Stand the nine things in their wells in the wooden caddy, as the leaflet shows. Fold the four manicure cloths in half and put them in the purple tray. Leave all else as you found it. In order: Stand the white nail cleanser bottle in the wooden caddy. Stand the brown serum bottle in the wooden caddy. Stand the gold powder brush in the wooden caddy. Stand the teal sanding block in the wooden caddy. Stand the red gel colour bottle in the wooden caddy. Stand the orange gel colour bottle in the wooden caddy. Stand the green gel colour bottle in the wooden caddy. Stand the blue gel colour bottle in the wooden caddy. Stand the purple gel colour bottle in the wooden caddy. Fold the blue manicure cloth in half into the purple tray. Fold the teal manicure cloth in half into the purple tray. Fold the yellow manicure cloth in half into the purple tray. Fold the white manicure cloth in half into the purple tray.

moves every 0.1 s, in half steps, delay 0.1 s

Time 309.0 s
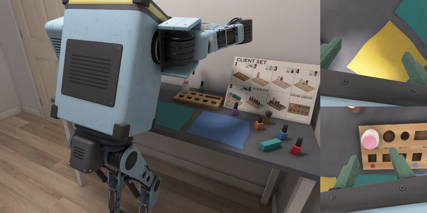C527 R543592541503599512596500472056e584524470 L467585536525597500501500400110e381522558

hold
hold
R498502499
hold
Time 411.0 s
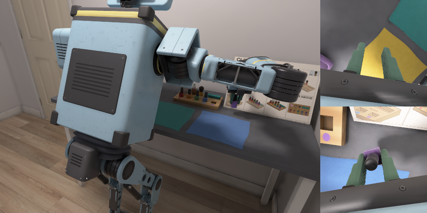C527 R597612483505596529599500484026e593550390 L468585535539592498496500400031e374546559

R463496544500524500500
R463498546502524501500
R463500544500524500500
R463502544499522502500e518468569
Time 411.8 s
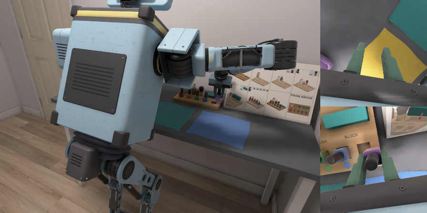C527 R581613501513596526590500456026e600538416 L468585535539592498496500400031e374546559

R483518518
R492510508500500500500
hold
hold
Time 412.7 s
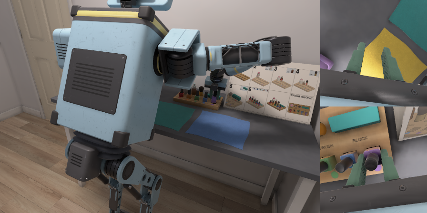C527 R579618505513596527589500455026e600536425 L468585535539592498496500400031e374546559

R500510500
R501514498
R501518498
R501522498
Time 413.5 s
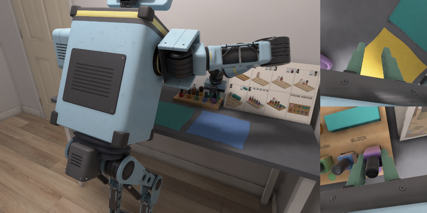C527 R578620505514595527589500455027e601537426 L468585534539592498496500400031e374546559

hold
hold
hold
R502508501
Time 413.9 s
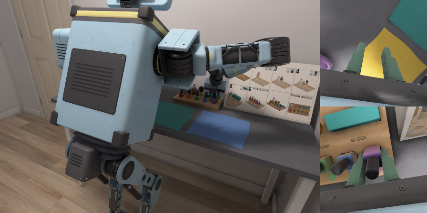C527 R578621505514595527589500455026e601537426 L468585535539592498496500400031e374546559

R502504501
R502498501
R502492501
R500484500
R499482498
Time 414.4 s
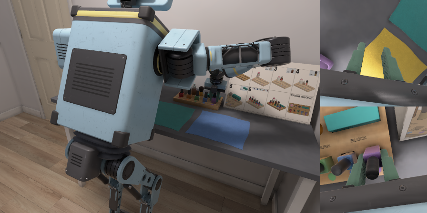C527 R579620505513596526589500455026e601537426 L468585535539592498496500400031e374546559

R499488498
R500492500
hold
R500498500
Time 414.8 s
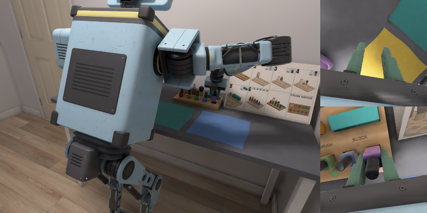C527 R578617504513596527589500455026e600536424 L468585535539592498496500400031e374546559

hold
hold
R500502500496500501500
R500502500493500502500
R498502499490500506500
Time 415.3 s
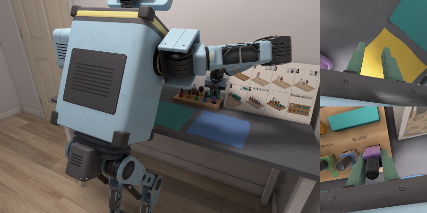C527 R578617504512596525589500455026e600535426 L468585535539592498496500400031e374546559

R499504498488500507500
R501504498486500506500
R499504498486500506500
R498502499488500505500
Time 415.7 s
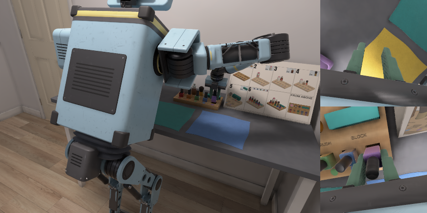C527 R578618504508598517589500455026e600534429 L468585535539592498496500400031e374546559

R500500500493500502500
R500500500498500501500
hold
hold
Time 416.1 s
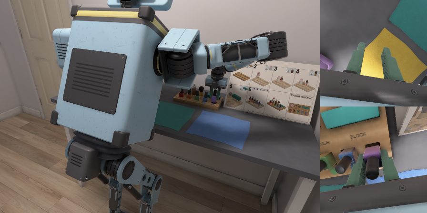C527 R578618504506599511589500455026e600533431 L468585535539592498496500400031e374546559

R500502500
R500504500
R502506501
R502508501
R500508500
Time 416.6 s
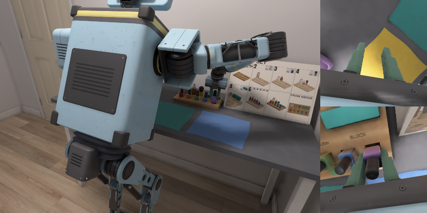C527 R578619504506599511589500455026e600534432 L468585535539592498496500400031e374546559

R498508499
R500506500
R500504500
hold
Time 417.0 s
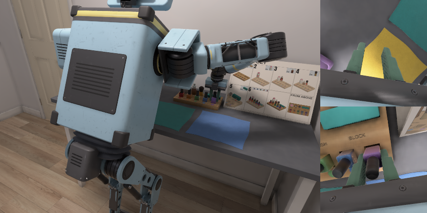C527 R578621504506599511589500455026e600534432 L468585535539592498496500400031e374546559

hold
hold
R500502500e502510499
R500506500e500510500
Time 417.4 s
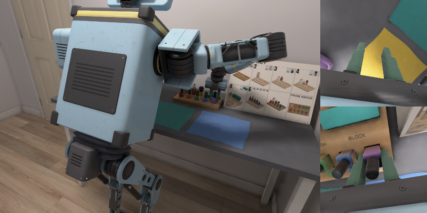C527 R578621504506599511589500455026e600535432 L468585535539592498496500400031e374546559

R500510500
R500510500
R500508500
R500506500
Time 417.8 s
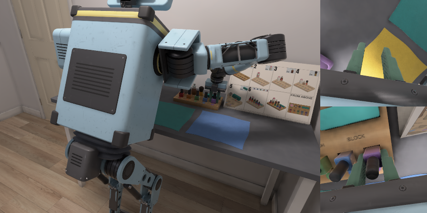C527 R578623504506599511589500455026e600536433 L468585535539592498496500400031e374546559

hold
hold
hold
R500500500500500500510
R500498500
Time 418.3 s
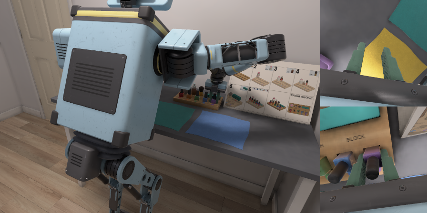C527 R578623504506599511589500455026e600536433 L468585535539592498496500400031e374546559

hold
hold
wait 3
R501478498500500500514
R499454498
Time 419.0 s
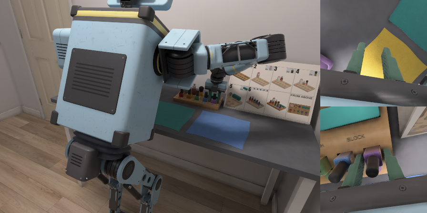C527 R578623504505599511589500455036e600536433 L468585535539592498496500400031e374546559

R499432496500498500500
R503424488498494499500
R512436478498482501500
R519460468496472501500
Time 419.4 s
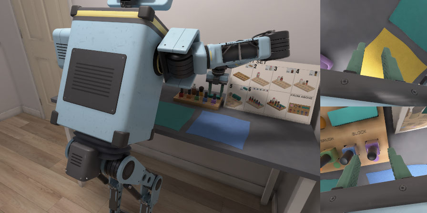C527 R579608502505599511591500459050e600531425 L468585535539592498495500400031e374546559

R525480463496468499500
R526494466498468499500
R524500465498468501500
R524500465496468501500
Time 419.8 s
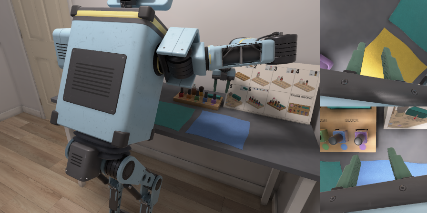C527 R584604494502599510598500482050e599534414 L468585535539592498496500400031e374546559

R527500464496468499500
R527500464496468499500
R525502463496468499500
R526502466498468499500
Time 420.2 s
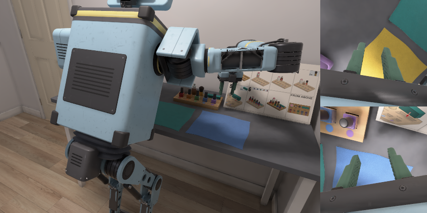C527 R589604487500600508600499503050e599538407 L468585535539592498496500400031e374546559

R525504470498468499500
R523504469496468499500
R523506471496468499500
R522508473498468499500
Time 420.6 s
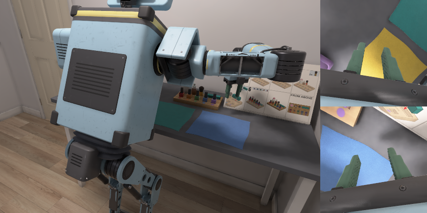C527 R594605480499600506596499528050e597542400 L468585535539592498496500400031e374546559

R520508474498468499500
R519508476498468499500
R518510478499468498500
R518512478499468498500
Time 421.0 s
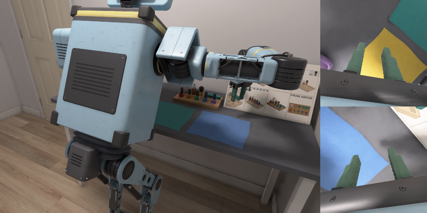C527 R599607474498600504585500553050e595547394 L468585535539592498496500400031e374546559

R518512478498468499500
R520512479498468499500
R520512481499468498500
R518512480499468498500
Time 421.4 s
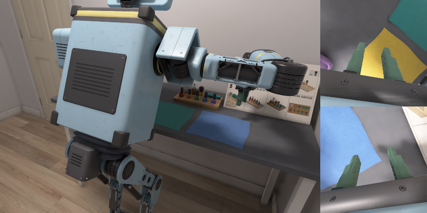C527 R604609469498600502569500572050e593550391 L468585535539592498496500400031e374546559

R518512478499468498500
R518512480499468498500
R514508485499474498500e498500493
R509506490498484499500
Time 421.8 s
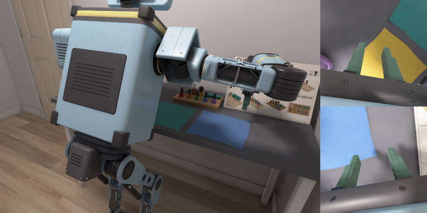C527 R607612464500600501550500587050e592552388 L468585535539592498496500400031e374546559

R504504495498492499500
hold
hold
hold
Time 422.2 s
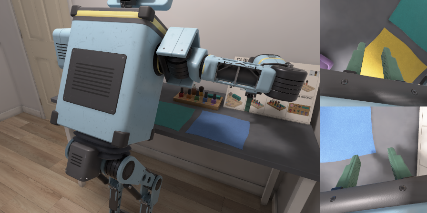C527 R608613463500600500545500589050e592552388 L468585535539592498496500400031e374546559

hold
Re497512497
hold
Re496524499
R501500498
